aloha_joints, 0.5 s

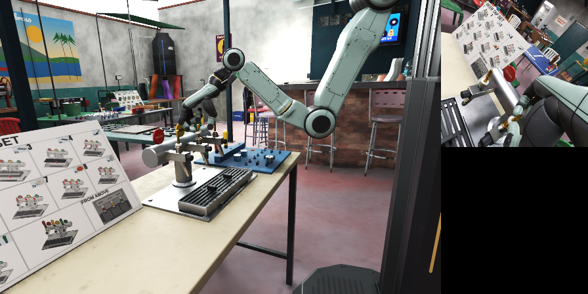R joints -15 16 117 3 -96 -3, 602 171 980, 2 1 -100, 94 33 2, 3, tips 22 39 129, 24 70 131, 8 53 78, -13 50 70. Torso joints 664. Base. Camera 261 948 1149, 31 -92 -25, -95 -31 -4
[-0.259, 0.282, 2.050, 0.057, -1.668, -0.053, 0.03, 0.022, 0.039, 0.129, 0.024, 0.070, 0.131, 0.008, 0.053, 0.078, -0.013, 0.050, 0.070, 0.664, 0.000, 0.000, 0.000]

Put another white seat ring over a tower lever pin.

[-0.259, 0.256, 2.032, 0.056, -1.621, -0.055, 0.00, 0.022, 0.042, 0.127, 0.025, 0.066, 0.129, 0.008, 0.053, 0.078, -0.014, 0.051, 0.069, 0.664, 0.000, 0.000, 0.000]
